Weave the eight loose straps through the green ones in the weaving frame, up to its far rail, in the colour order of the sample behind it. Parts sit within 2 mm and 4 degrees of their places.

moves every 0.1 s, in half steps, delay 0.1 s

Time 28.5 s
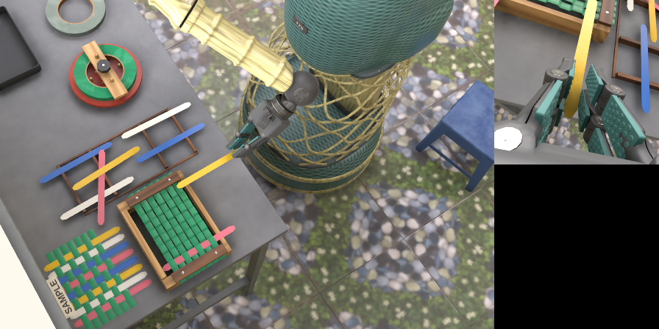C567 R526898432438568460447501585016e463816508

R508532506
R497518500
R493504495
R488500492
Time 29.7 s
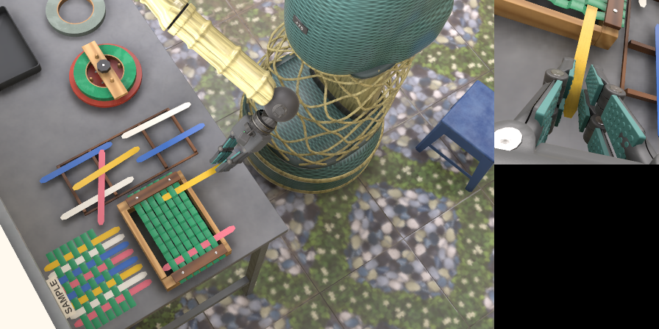C567 R509904421440570462447500585016e457820515

R444500464
R445498465
R456498472
R471500480
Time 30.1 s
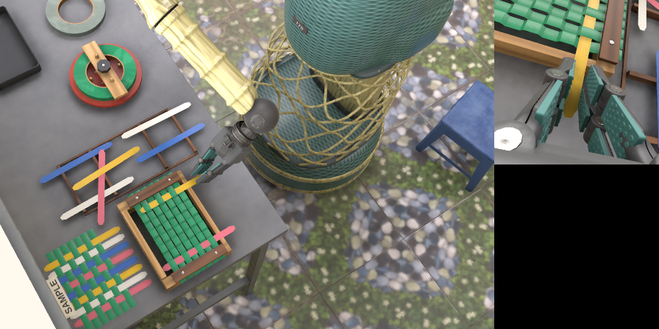C567 R497904414440570462447500585016e454821518

R485500489
R492500494
R495500497
hold
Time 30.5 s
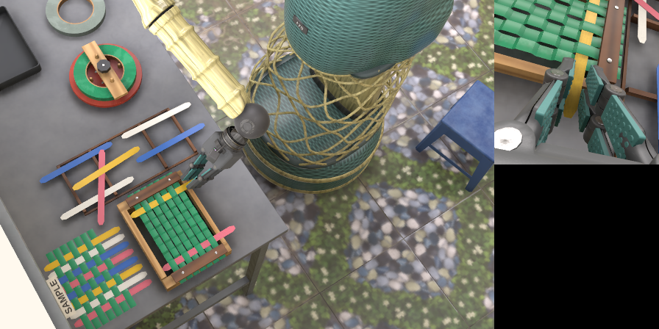C567 R493904411440570461446501584016e454822518

hold
R500500500
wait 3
R500500500500500500508
hold
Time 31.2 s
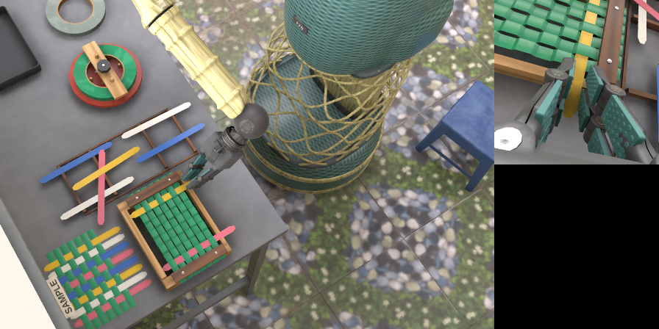C567 R493904411440570461446501584022e454822518

hold
hold
R503486503500500500503
R506456508
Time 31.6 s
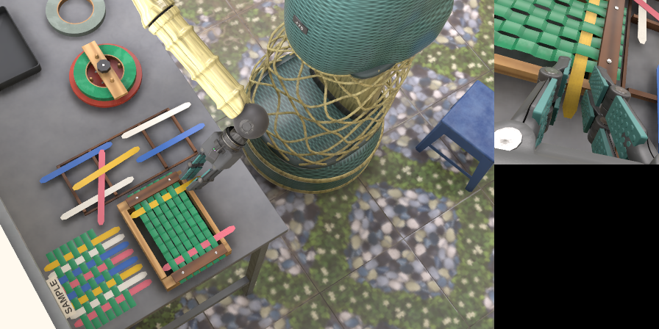C567 R493903412440570461446501584027e454821519

R509440526
R509458560497500503500
R506488589
R505504600497500503500
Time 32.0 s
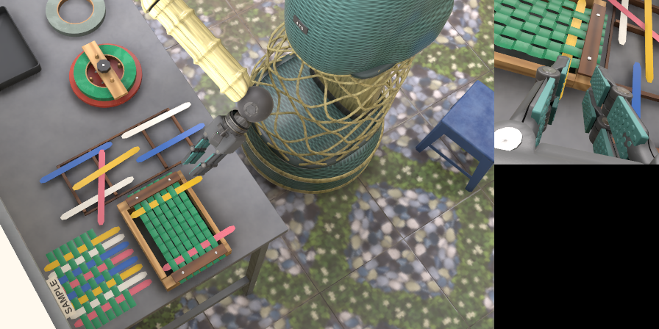C567 R495895426439568460446502584027e451815527

R507510601498500504500
R507512601497500505500
R504510598
R503510588498500501500
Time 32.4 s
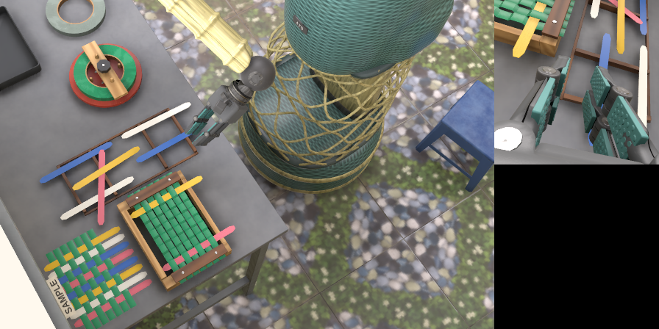C567 R496897444438566458446502584027e446813539

R505508569498500501500
R504506536
R501504510501502502500
R500502500
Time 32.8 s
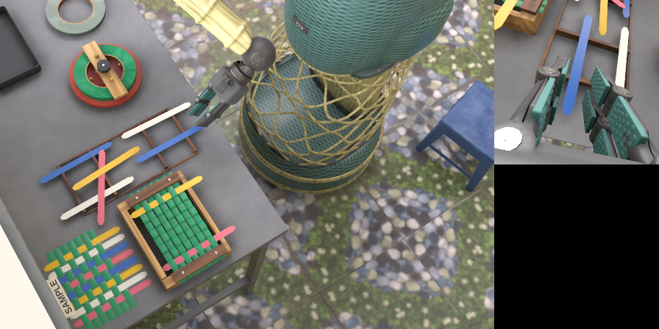C567 R497898454437565457446503584027e445813544

hold
R499508498
R492534496
R488552495
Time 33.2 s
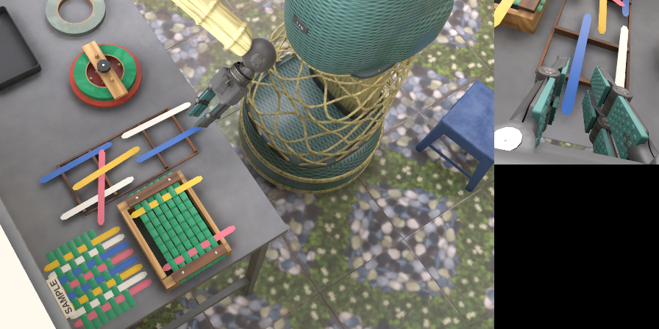C567 R496901453437565458446502584027e444814542

R488550495
R495534497
R500518500
hold
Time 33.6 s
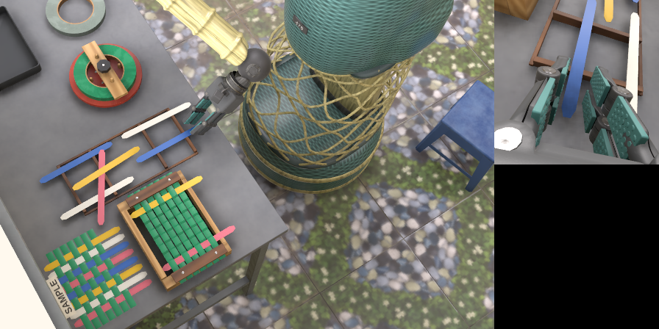C567 R495909453437565458446502584027e443820540

R502500499
R502500499500500500486
hold
hold
hold
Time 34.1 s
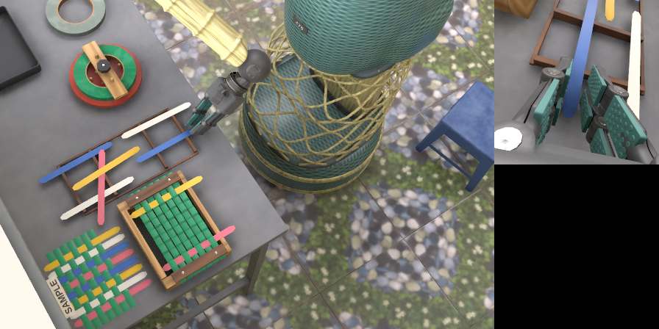C567 R495909453437565458446502584016e443820540

hold
hold
R500474500
R502448496
R512434480
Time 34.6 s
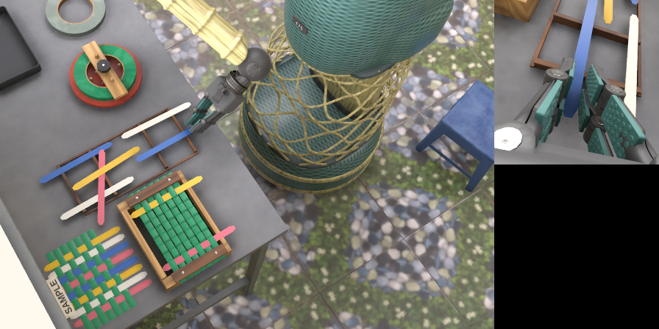C567 R495904452437565458446502584016e444816542

R524436460
R534454435500502503500
R543474420499502506500
R548484413498500507500
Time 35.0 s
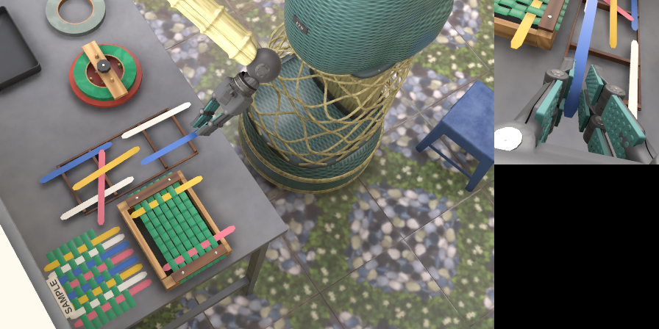C567 R503893438435563458447501585016e451810531

R548484413498500507500
R549484415
R547486416498500504500
R542486423497500505500
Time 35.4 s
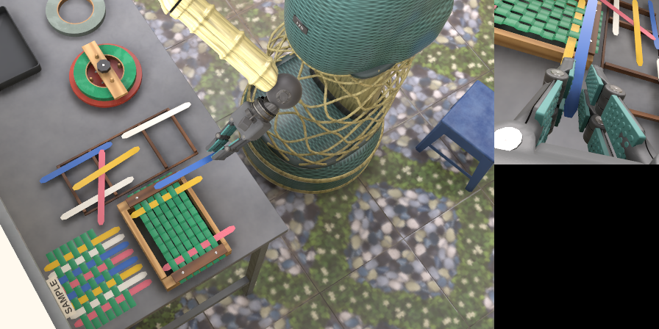C567 R512891421433561458447500585016e463809513

R537488435
R522492461
R505498488498498501500
R498500501
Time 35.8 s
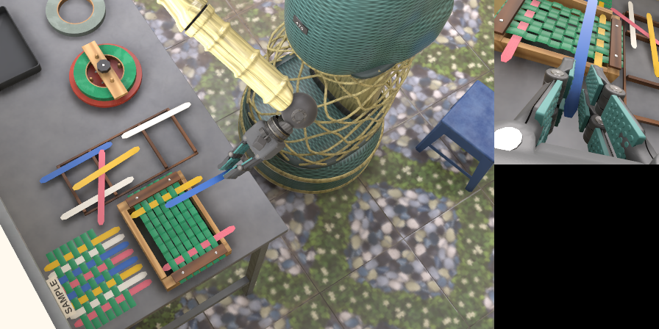C567 R517889412432559458447500585016e469810506

hold
R505502503
R528514518503500495500
R555530535507500489500
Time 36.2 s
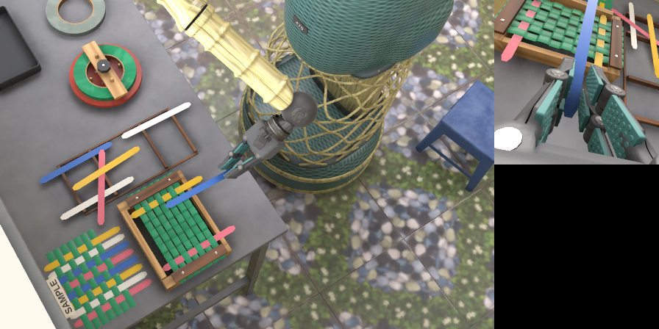C567 R521891415433562458447500585016e469810505

R571540545507500486500
R571544548507502489500e508536470
R552546535505502491500e508538472
R528546518
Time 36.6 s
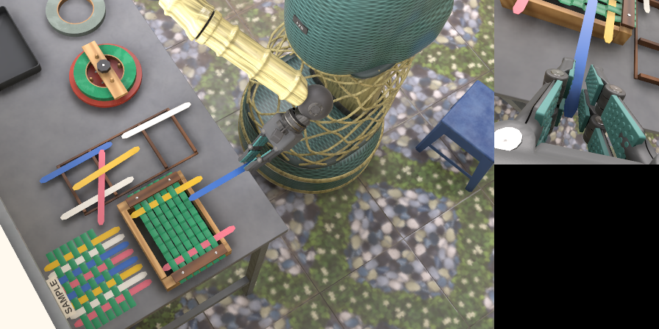C567 R533899423438568461447501585016e471817500

R508532506503500497500
R501516502
R493504495
R487500490
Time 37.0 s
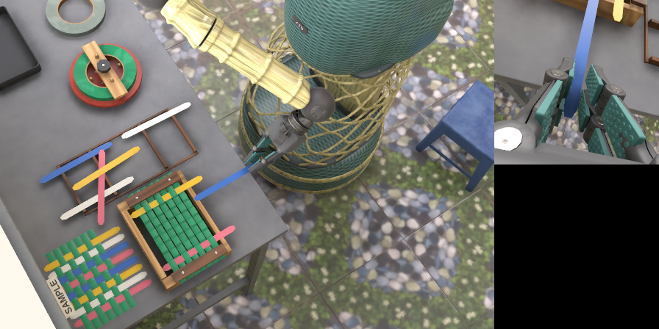C567 R533904423438569462447500585016e471820498

R476500484
R465500477
R453500472
R445500468
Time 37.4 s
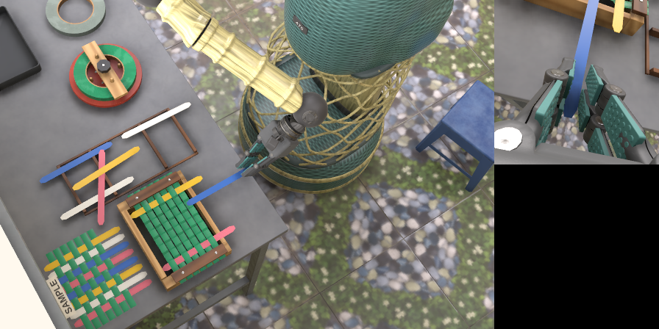C567 R525904418438569462447500585016e468820501

R442500462
R442500462
R442500462
R442500465
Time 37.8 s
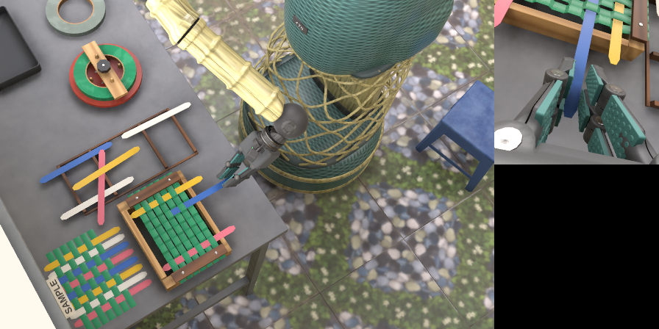C567 R514904411439569462447500585016e464821505

R442498465
R446498464
R457500471
R471500480
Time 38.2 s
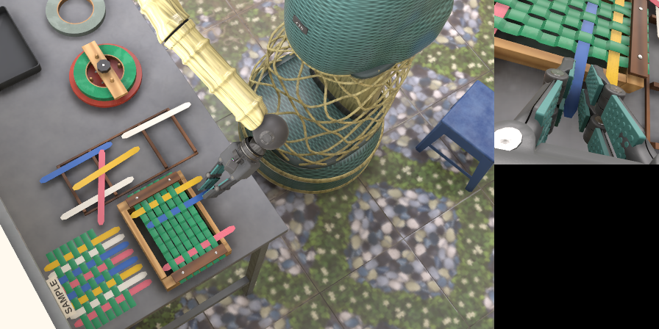C567 R501904403439569462447500585016e461822508

R481500490
R491500495
R496500498
hold
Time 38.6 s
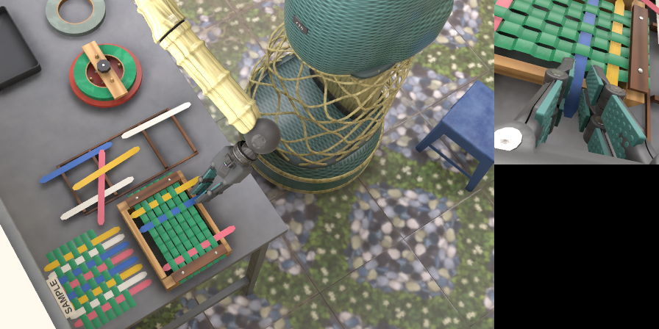C567 R499904402439569462447500585016e460822509

hold
R499500498498500501510
R499500498498500501508
R500500500500500500500
hold
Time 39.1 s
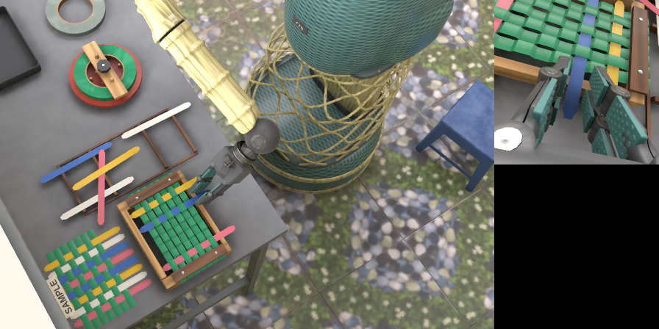C567 R499904402439569461447500585024e460823509

R504480505500500500503
R505446512
R501440538
R492464575
